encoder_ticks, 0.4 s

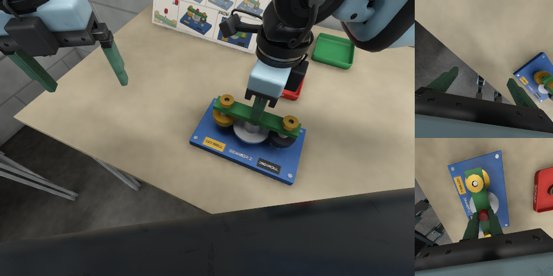R joints 134 39 -91 120 -78 91 23, 421 -138 119, -1 0 -100, 85 -53 -1, 21. L joints 139 39 -89 108 -73 98 -110, 469 165 185, 0 0 -100, 0 -100 0, 110. Torso joints 346. Camera 201 -8 409, 50 -6 -86, -13 -99 0
3572,2487,1008,3410,1164,3084,2314,21,3635,2495,1037,3275,1222,3158,795,110,346

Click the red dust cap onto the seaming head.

3572,2486,1007,3411,1163,3084,2315,38,3635,2495,1037,3275,1222,3158,795,110,346
